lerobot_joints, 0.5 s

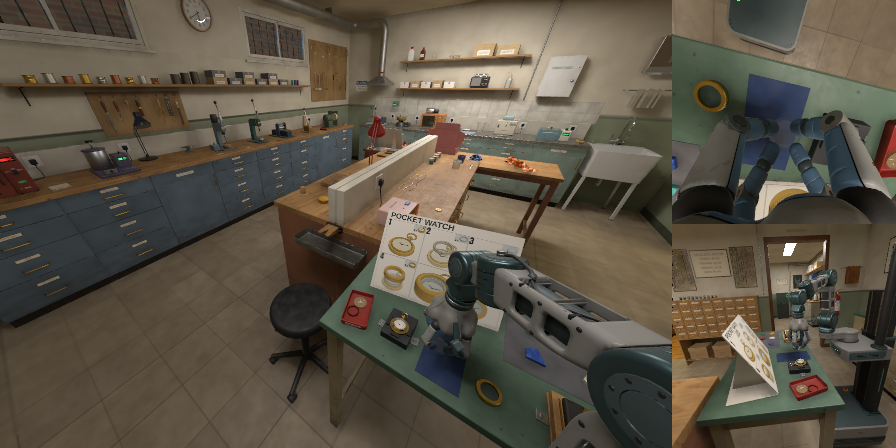R joints -6 -35 -2 118 0 63 -20, 454 214 82, 0 0 -100, 48 88 1, 27, tips 0 -23 156, 24 0 156, 0 23 156, -22 0 156. Torso joints 543. Base. Camera 10 219 658, 67 53 -52, 62 -78 0
{"j1.pos": -5.6, "j2.pos": -35.1, "j3.pos": -1.6, "j4.pos": 117.9, "j5.pos": -0.1, "j6.pos": 63.4, "j7.pos": -20.5, "grip.pos": 17, "thumb_x.pos": 0.0, "thumb_y.pos": -22.7, "thumb_z.pos": 156.2, "index_x.pos": 24.4, "index_y.pos": 0.0, "index_z.pos": 155.7, "middle_x.pos": 0.0, "middle_y.pos": 23.4, "middle_z.pos": 156.1, "ring_x.pos": -21.7, "ring_y.pos": 0.0, "ring_z.pos": 156.2, "t1.pos": 543.2, "forward.pos": 0.0, "left.pos": 0.0, "turn_left.pos": 0.0}

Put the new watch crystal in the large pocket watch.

{"j1.pos": -15.4, "j2.pos": -32.6, "j3.pos": 10.2, "j4.pos": 102.4, "j5.pos": -0.1, "j6.pos": 67.4, "j7.pos": -14.8, "grip.pos": 8, "thumb_x.pos": 0.0, "thumb_y.pos": -15.7, "thumb_z.pos": 153.1, "index_x.pos": 13.4, "index_y.pos": 0.0, "index_z.pos": 150.7, "middle_x.pos": 0.0, "middle_y.pos": 10.3, "middle_z.pos": 150.0, "ring_x.pos": -8.7, "ring_y.pos": 0.0, "ring_z.pos": 150.2, "t1.pos": 543.2, "forward.pos": 0.0, "left.pos": 0.0, "turn_left.pos": 0.0}
